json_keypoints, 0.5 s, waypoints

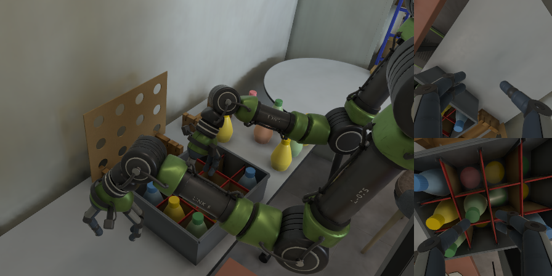R 495 47 159, -2 -3 -100, -31 -95 3, 44, tips 0 -31 145, 12 30 146, -12 29 146. L 559 340 185, 0 0 -100, 87 49 0, 60, tips 0 39 146, 12 -38 147, -12 -38 146. Base. Camera 170 751 898, 32 -72 -62, -88 -47 8
{"right": {"points": [496.8, 50.6, 279.3, 504.7, 77.1, 158.3, 485.1, 16.5, 160.5], "thumb": [0.0, -31.1, 144.8], "index": [11.5, 30.0, 146.4], "middle": [-11.5, 29.5, 146.1]}, "left": {"points": [559.1, 340.7, 305.1, 593.8, 359.7, 184.9, 524.1, 321.0, 185.2], "thumb": [0.0, 38.8, 145.6], "index": [11.5, -38.2, 146.6], "middle": [-11.5, -37.9, 146.5]}, "base": [0.0, 0.0, 0.000]}

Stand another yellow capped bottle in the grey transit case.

{"right": {"points": [416.8, -133.9, 288.2, 432.5, -108.9, 167.6, 397.8, -162.6, 168.9], "thumb": [0.0, -31.3, 144.8], "index": [11.5, 30.2, 146.3], "middle": [-11.5, 29.6, 146.0]}, "left": {"points": [558.5, 339.8, 305.7, 593.4, 359.0, 185.6, 523.4, 320.1, 185.8], "thumb": [0.0, 38.7, 145.6], "index": [11.5, -37.6, 147.2], "middle": [-11.5, -37.7, 147.1]}, "base": [0.1, 0.2, 0.000]}
